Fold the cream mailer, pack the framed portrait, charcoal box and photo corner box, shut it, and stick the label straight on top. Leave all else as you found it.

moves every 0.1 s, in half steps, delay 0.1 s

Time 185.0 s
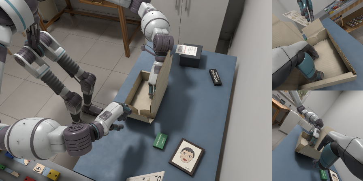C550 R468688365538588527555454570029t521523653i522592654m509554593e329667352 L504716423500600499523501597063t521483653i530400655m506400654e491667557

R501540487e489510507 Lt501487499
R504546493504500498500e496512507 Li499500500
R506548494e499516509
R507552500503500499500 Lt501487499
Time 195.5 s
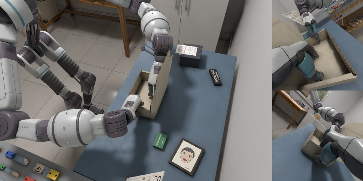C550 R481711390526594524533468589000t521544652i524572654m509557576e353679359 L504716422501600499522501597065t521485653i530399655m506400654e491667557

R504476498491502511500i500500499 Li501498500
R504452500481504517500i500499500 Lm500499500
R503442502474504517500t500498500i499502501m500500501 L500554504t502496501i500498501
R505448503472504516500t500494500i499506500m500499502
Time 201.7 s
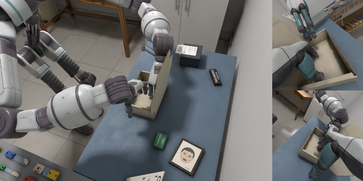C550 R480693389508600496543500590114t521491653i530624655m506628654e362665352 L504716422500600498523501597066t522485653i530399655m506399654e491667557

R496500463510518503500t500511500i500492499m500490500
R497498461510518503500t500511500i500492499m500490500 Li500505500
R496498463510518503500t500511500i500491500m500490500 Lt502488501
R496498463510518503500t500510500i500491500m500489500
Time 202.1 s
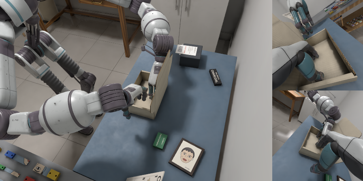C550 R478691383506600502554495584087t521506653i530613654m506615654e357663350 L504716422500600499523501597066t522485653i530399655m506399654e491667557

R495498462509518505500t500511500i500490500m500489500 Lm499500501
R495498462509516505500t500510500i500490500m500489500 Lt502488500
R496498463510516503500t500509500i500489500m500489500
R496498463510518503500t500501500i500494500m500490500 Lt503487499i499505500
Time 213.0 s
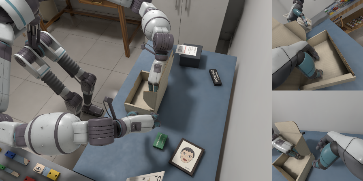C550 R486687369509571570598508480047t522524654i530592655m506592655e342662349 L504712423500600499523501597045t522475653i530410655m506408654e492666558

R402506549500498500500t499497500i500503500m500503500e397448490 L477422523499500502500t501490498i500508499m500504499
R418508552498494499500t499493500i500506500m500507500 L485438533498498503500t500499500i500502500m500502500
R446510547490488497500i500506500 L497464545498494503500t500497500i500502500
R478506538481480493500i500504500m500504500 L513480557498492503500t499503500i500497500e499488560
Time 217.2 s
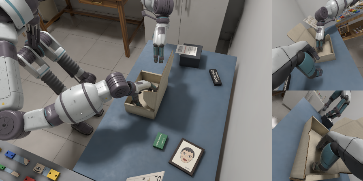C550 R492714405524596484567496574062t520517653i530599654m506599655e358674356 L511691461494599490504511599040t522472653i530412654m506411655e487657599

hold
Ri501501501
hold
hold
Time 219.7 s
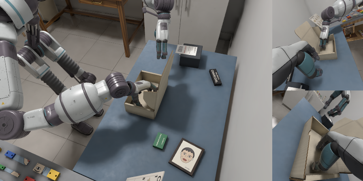C550 R492714405524596483567496574062t521516653i530599655m506599655e358674357 L514688466491599488492512599040t522472653i530412654m506411655e485655604

L514502499500494504500
L515502498500492504500
L519502495498486508500
L529504490497480517500
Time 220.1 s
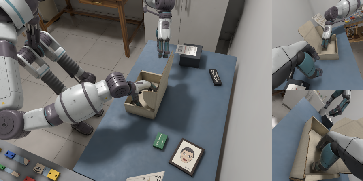C550 R492714405524596483567496574062t521517653i530599654m506599655e358674357 L515687467489598486487513598040t522472653i530412654m506411655e484655605

L538504483496474523500
L545504475494470526500
L547506472494468526500
L546508469495470525500
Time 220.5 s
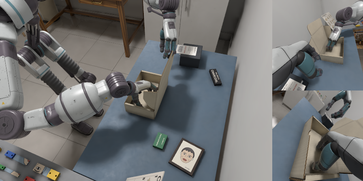C550 R492714405524596483567496574062t521517653i530599654m506599655e358674357 L521687464479596480469513594040t522472653i530412654m506411655e485657603

Rt509501500 L544508468495470525500
L546508469495470525500e506506478
Ri500504501 L546508469494468526500e506506478
Rt510501501 L546508469495468525500e505508480
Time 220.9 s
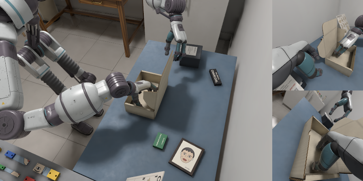C550 R492714405524596483567496574062t521517653i530599654m506599655e358674357 L529688458466589470448509585040t522472653i530412654m506411655e486660597

L543510470495468525500e503512479
L543508470493470524500e504512477
R501540498 L543510470492470525500e503510479
L541512471494470526500e503510476
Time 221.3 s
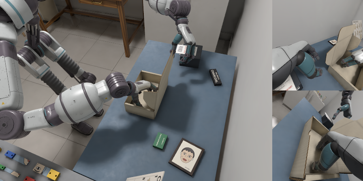C550 R492714405524596483567496574062t521517653i530599655m506599655e358674356 L537688452459581458430501571040t522472653i530412654m506411655e487661592

L534508467495470525500
L520508458497478517500
L503508448499488509500
L488506442
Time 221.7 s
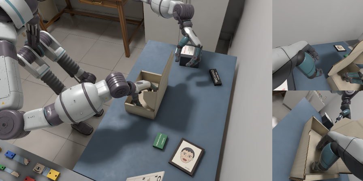C550 R492714405524596483567496574062t521517653i530599655m506599655e358674357 L542689445455571447418491557040t522472653i530412654m506411655e488663587

Ri501505501 L481504445500498500500
L489506463
hold
Rt510501500 L505506496
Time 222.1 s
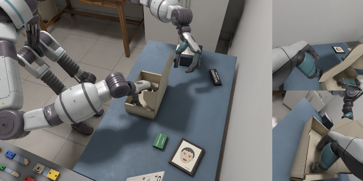C550 R492714405524596483567496574062t521517653i530599655m506599655e358674357 L539688435455571445417490555040t522472653i530412654m506411655e489665580

Ri501505500
L504506498
hold
hold
Rt511501501 L506508497
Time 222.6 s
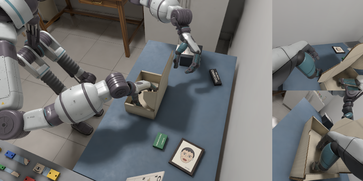C550 R492714405524596483567496574062t521517653i530599655m506599655e358674357 L539688435455571445417491555040t522472653i530412654m506411655e489665580

L506510497
hold
hold
hold
Rt510500501 L485500510496500491500
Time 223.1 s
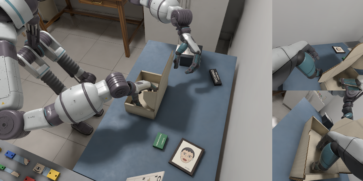C550 R492714405524596483567496574062t521517653i530599655m506599655e358674357 L539689435455571445417491555040t522472653i530412654m506411655e489665580

L465496524491500481500
Ri500505501 L449496530490500473500e472510574
R500540500 L446498524489500472500t500499500i500501500m500502500e472512567
L443502510487500474500t500498500m500501500e471520553
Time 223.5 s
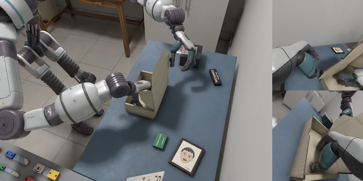C550 R492714405524596483567497574062t521517653i530599655m506599655e359674357 L533688439464573442417503555039t522471653i530412654m506411655e485667589

Ri500505500 L443508499490500478500t500494499i500504499m500503499e470528536
L449508484497502494500t501485497i500511498m500506498
L463510471505502512500t503478493i500517496m500510497
Ri500506500 L482508468507500523500t505480494i500515496m500509498
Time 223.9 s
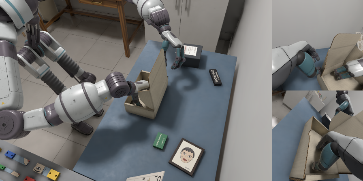C550 R492714406524595483567496574062t521517654i530599655m506599655e358674357 L522687441475574438418519554024t519461651i530417653m506415654e480670597

Rt511501500 L497506473511500525500t504491497i500507498
L503504476510500527500t502524507i500487504m500495503
L504502474510502527500t503530509i500484505m500493503
R499538497i501505501 L505504473511502525500t505533508i500488503
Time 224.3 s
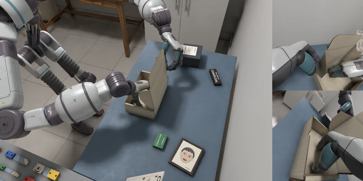C550 R492714406524595482567497574063t521515653i529600654m506599655e358674357 L520687438464573442416503555002t518447647i530426652m506422653e483669591

Rt511502500 L507504476512500523500t507521503i500499500
R499540497 L508504486507500516500t506511501
Ri501502501 Lt505503501i500502500
Lt504498500
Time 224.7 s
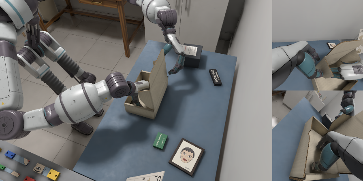C550 R492714405524595483567496574063t521517653i530601655m506599655e358674356 L520687434453570446418487555044t521481655i530416655m506417654e486668585

Rt511501501 Lt503494500
Ri501502500 Lt503492499
Lt502491499
Ri501501500 Lt501491499
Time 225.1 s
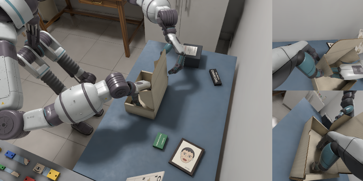C550 R492714405524596483567496574063t521517653i530601655m506599655e358674356 L520687434452570446418487556040t523477655i530417655m506417654e486668585

Lt500491499
Ri501500500 Lt499492499
Lt499493499
hold
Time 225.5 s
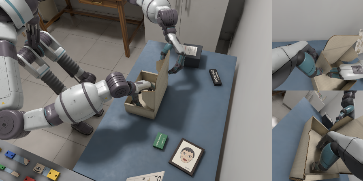C550 R492714405524596483567496574063t521517653i530601655m506599655e358674357 L520687434452570446418487556032t523469654i530417655m506417654e486668585

Ri501499501
Lt500497499
L506506497t499501500i500497500m500497500
Rt511502501i501499500 L510506499501498498500t499504500i500495500m500495500
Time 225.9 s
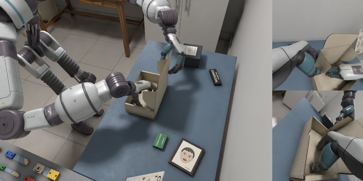C550 R492714405524596483567496574063t521516653i530600655m506599655e358674357 L520687434452570446418487556029t522466653i530417655m506417654e486668585

L512508503499498497500t500505500i500496500
L514508504499498495500t500505500
Ri501498500 L514508504
L513506505498500496500t500502500
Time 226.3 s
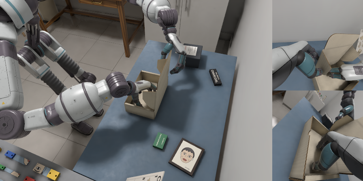C550 R492714405524596483567497574063t521516653i530600655m506599655e359674357 L521687435454571446417489555039t521471653i530412655m506412655e486668586

L528506523497500494500e496492526
L554506555496500491500t501500500e492486549
Ri501497501 L558504560496498491500e489486549
Rt511502500 L534506536t501499500
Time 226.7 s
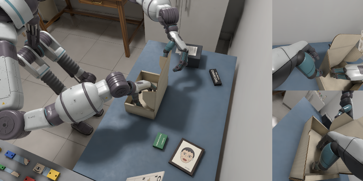C550 R492714405524596482567497574063t521517654i530601654m506599655e359674357 L527687441458572444417494555041t521473653i530412655m506412655e485666591

L510506506t500499500
Rt510503500i501498500
Rt510504500
R498536499 L508502502t500501500i500498500m500498500
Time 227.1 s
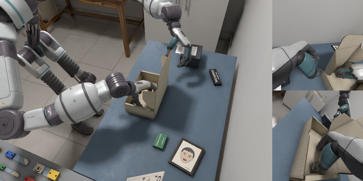C550 R492714405524596483567496574063t521516653i530600655m506599655e358674357 L531688446460572443416497554040t521473653i530412655m506412655e484666595

R496510500i501496500 L525498533t500505500i500495500m500495500
R493478500i501496500 L543494560505498499500t500508500i500492500m500492500
R489446503i501496500 L558496551515490495500t500507500i500493500m500493500
R487420506t499500500i499500500 L562500521524484491500
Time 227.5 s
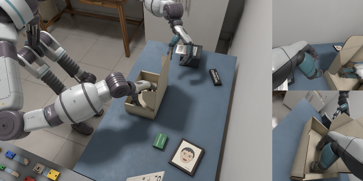C550 R492713405523596484567497574059t528519653i531598655m506599655e358673356 L535687452461573444416496554050t521477653i530407655m506407655e483664599

R471414510501500498500t492498500i499502500 L565508492529480490500
R454418510t492498500 L571512482532480489500e536470440
R435430496t494498500 L573514478533480487500e536470431
R422446475500502500500t498498500i500502500m500501500 L573512478532478484500e535472425
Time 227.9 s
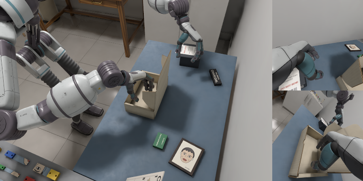C550 R486697407524596484567496574060t524518653i530598655m506599655e356667352 L549688454471584454410493542057t521481653i530403655m506403655e488658592

R424472448502512501500t499495500i500505500m500504500 L568510475531478486500e532474419
R436488423503524502500t500492500i500508500m500508500 L568508471531478486500e531472412
R448502407505532503500t500490500i500510500m500510500 L571508466531478486500
R455508399505536503500t500489500i500510500m500511500 L575510463534478485500
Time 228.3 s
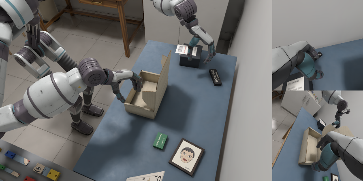C550 R472689398523596482573495568070t522513653i530604655m506603655e339658347 L564690450484594470404493527058t521481653i530403655m506403655e495653577

R462508399506538501500t500489500i500510500m500510500 L575504460534480485500
R469506403506538501500t500489500i500510500m500510500 L571502458532480484500
R485506412504538500500t500489500i500511500m500510500e461466495 L561508459531478486500e508462377
R506504420503538502500t500490499i500510499m500511500e489486498 L552516463531480486500
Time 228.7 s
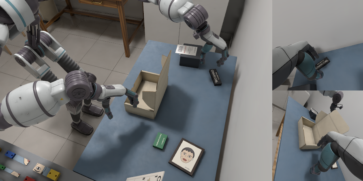C550 R464690378517597482588494547098t521499654i530617655m506617655e324648345 L579692444495599490401496512058t521481653i530403655m506403655e499647554

R535504430503538502500t500492498i500508498m500510499 L542534472522486490500
R557504439504538500500i500505499m500506500 L530554481511492493500
R581504450504536500500t500497499m500503500 L517572491
R597500458502536501500 L506570497
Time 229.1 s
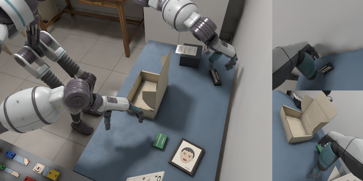C550 R468691363511598482597493522119t521488652i530629653m506630654e326650345 L588698439500600505400500502058t521481653i530403655m506403655e498643535

R607500461502538501500 L503546499
R608500462502538501500 L500518500
R608500462502538501500e623534524
R607500464502538501500e623524528
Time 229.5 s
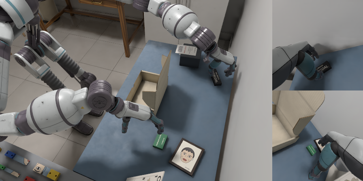C550 R488691354505599483600494495119t521486652i530630653m506630655e348661349 L589707439501600505400501501058t521481653i530403655m506403655e497647533

R605500464502538501500e621518532
R604500466503536499500e618510537
R601502467502534501500e612504538
R597500469500534500500e611494540
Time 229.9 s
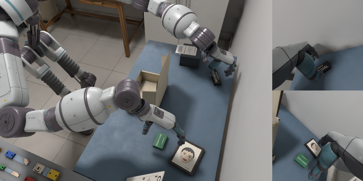C550 R508691346499599487595497469119t521486652i530630653m506630655e372665355 L588707439501600505400501501058t521481653i530403655m506403655e497647533

R598504472500534500500
R594512474500532500500
R572532484500522500500
R544552493498510499500
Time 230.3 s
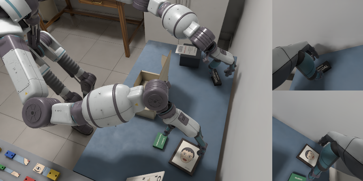C550 R527692340495599490585499447119t521486652i530630653m506630655e395663364 L588707438502600505400501501058t521481653i530403655m506403655e497647533

R517566499
R506564501
R501544503498500499500
R501518503
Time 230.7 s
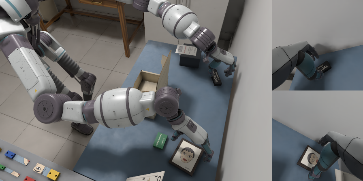C550 R533704338495599490582499443119t521486652i530630653m506630655e400666369 L588707438501600505400501501058t521481653i530403655m506403655e497647533

hold
hold
hold
hold
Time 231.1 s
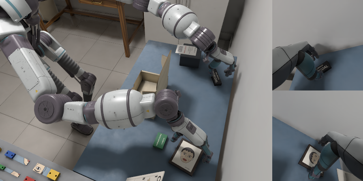C550 R533706339495599490582498443119t521486652i530630653m506630655e400667369 L588707439501600505400501501058t521481653i530403655m506403655e497647533

hold
R499498502 L499500502
R496496502 L497498501
R495494504 L497496501
hold
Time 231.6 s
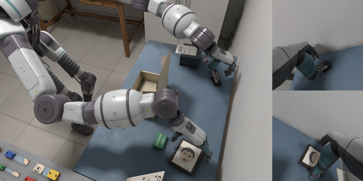C550 R533705339495599490582498443119t521486652i530630653m506630655e400667369 L588707439501600505400501501058t521481653i530403655m506403655e497647533

hold
hold
hold
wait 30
R505524499
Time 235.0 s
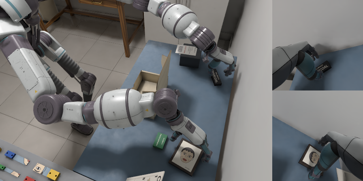C550 R532705339495599490582498443119t521486652i530630653m506630655e399667369 L588707439501600505400501501058t521481653i530403655m506403655e497647533

R510544499498498499500e502510508
R509550501e500512507
R504534500
R502528501
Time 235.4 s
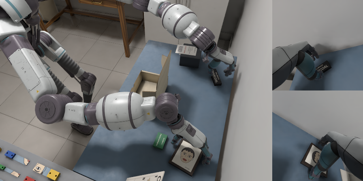C550 R534713339495599489583498444119t521486652i530630653m506630655e400669370 L588707439501600505400501501058t521481653i530403655m506403655e497647533

R499524502
R499516502
R500506500
hold
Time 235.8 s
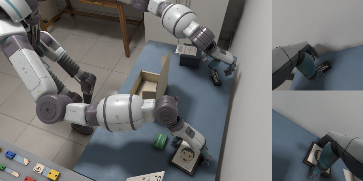C550 R534716339496599489583497444119t521486652i530630653m506630655e400670371 L588707439501600505400501501058t521481653i530403655m506403655e497647533

L500502500
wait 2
Rt501500500 L500500500
Rm501500500
hold
R500502500
R500498500t501501500
R501496498t500509502i500495501m500497500
R501496498t500511502i500493501m500495500
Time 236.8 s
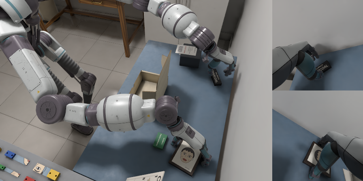C550 R534716339495599489583498444119t522487652i530630654m506630654e400670371 L588707439501600505400501501058t521481653i530403655m506403655e497647534

Rt499510501i500493500m500495500
Rt500506500i500495500m500495500
Rt500500501i500495500m500495500
Rt500498500i500499500m500495500
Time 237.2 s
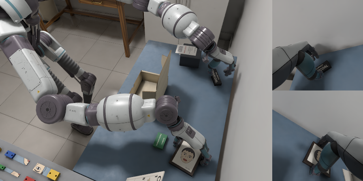C550 R534716339495599489583498444105t521497653i530621654m506624654e400670371 L588707439501600505400501501058t521481653i530403655m506403655e497647534

Rm500495500
Rt500499500m500495500
Rm500495500
Rt500508501i500494501m500498500
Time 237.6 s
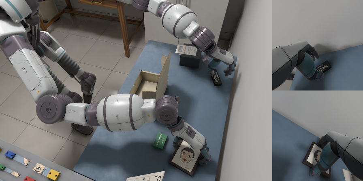C550 R534716339495599489583498444105t521494653i530620654m506618654e400670371 L588707439501600505400501501058t521481653i530403655m506403655e497647534

Rt501521502i499487502m500496500
Rt501531501i499481501m500492500
Rt501530501i499481501m500490500
Rt501530501i500481501m500489500
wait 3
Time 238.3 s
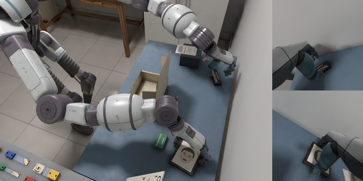C550 R534716339495599489583498444099t521498654i530617655m506617654e400670371 L588707439501600505400501501058t521481653i530403655m506403655e497647534

hold
R500458500
R498412499
R493382500
R480392507500496500500e487464471
